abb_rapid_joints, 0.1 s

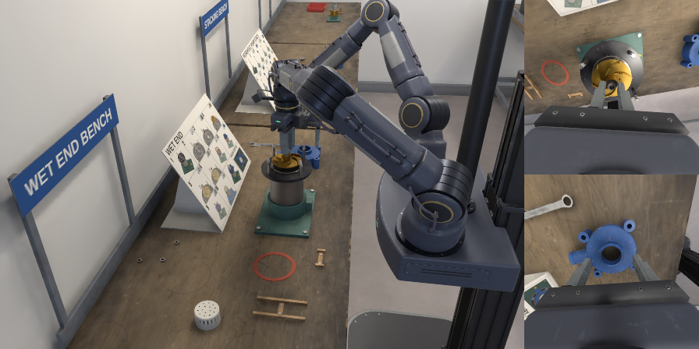R joints 41 33 18 101 -40 45 -83, 423 -407 80, 0 0 -100, -99 10 0, 76. L joints -16 54 42 80 -47 79 -129, 442 -84 229, 0 0 -100, -29 -96 0, 21. Torso joints 527. Base. Camera 269 1134 888, 17 -84 -52, -98 -18 -3
T_ROB_R: MoveAbsJ [41.3,32.9,18.0,100.7,-40.0,45.5,-82.9], vmax, fine, tool0;
T_ROB_R: g_MoveTo 76.0;
T_ROB_L: MoveAbsJ [-15.9,53.6,41.5,79.9,-46.6,79.0,-129.4], vmax, fine, tool0;
T_ROB_L: g_MoveTo 21.3;
Set_torso [526.9];
Set_base [0.0,0.0,0.0];

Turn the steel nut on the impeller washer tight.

T_ROB_L: MoveAbsJ [-18.2,52.3,37.5,79.6,-43.6,77.6,-104.3], vmax, fine, tool0;
Set_base [0.2,-0.1,0.0];
